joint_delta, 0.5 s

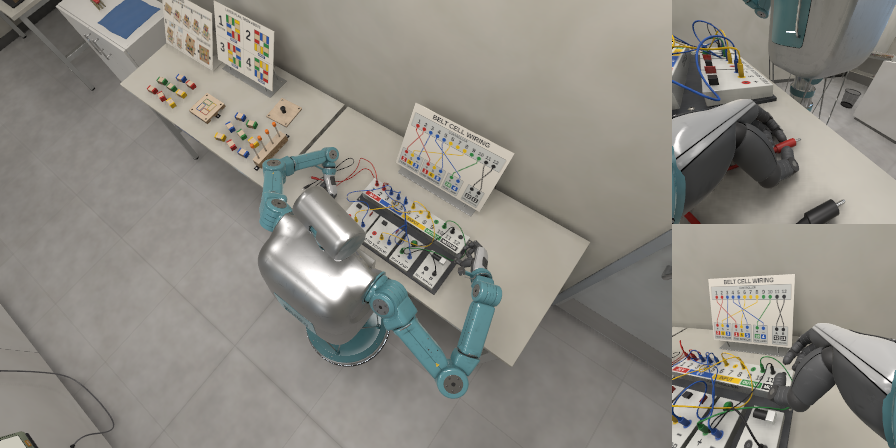R joints -30 61 53 131 98 -60 38, 376 -323 1061, 7 71 -70, 100 -9 0, 9, tips 17 30 106, 18 64 108, 7 44 75. L joints 54 49 -71 72 114 -103 -67, 304 310 818, -72 16 -67, 21 98 0, 3, tips 18 -34 106, 19 -58 107, 6 -45 69. Torso joints 298. Base. Camera -136 -397 2387, 23 34 -91, 62 -77 -13

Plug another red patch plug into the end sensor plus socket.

R500500500499501500500499t500500500m500500500 L535565562663564494590497t500494498i501505498m500500495
